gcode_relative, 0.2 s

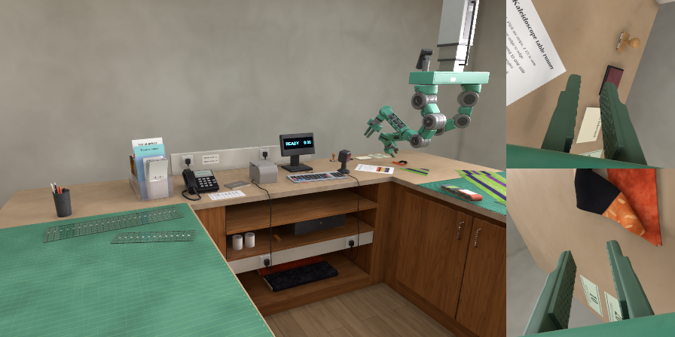R 413 -36 67, 10 -72 -69, -6 69 -72, 34. L 436 296 248, 45 30 -84, 88 -1 47, 22. Base. Camera -1545 2276 688, 87 -43 -26, -44 -90 0

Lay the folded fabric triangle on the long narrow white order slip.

T1 G91 G1 X-2.3 Y-8.4 Z7.7 A6.6 B-0.7 C-4.2 S38.2
